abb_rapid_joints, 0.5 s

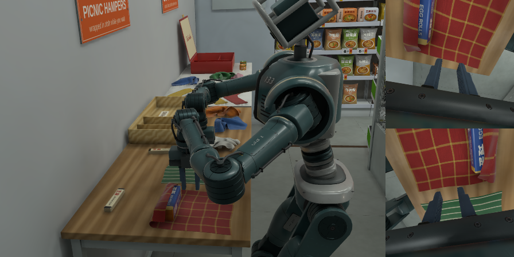R joints 75 11 -81 106 78 -99 3, 348 31 133, -2 1 -100, 100 0 -2, 30. L joints 63 53 -66 127 79 -101 -21, 354 195 132, -1 0 -100, -100 0 1, 30. Torso joints 418. Base. Camera 170 1281 706, 15 -93 -34, -99 -14 -4
T_ROB_R: MoveAbsJ [74.8,10.8,-81.0,106.0,78.3,-99.4,3.0], vmax, fine, tool0;
T_ROB_R: g_MoveTo 30.1;
T_ROB_L: MoveAbsJ [63.1,53.0,-66.3,126.6,78.9,-100.6,-20.8], vmax, fine, tool0;
T_ROB_L: g_MoveTo 30.0;
Set_torso [417.6];
Set_base [0.0,0.0,0.0];

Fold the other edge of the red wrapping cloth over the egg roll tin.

T_ROB_R: MoveAbsJ [68.9,10.3,-86.3,111.4,73.0,-96.5,9.3], vmax, fine, tool0;
T_ROB_L: MoveAbsJ [55.3,57.6,-70.0,133.7,72.4,-95.4,-17.9], vmax, fine, tool0;
Set_base [0.0,-0.1,0.0];
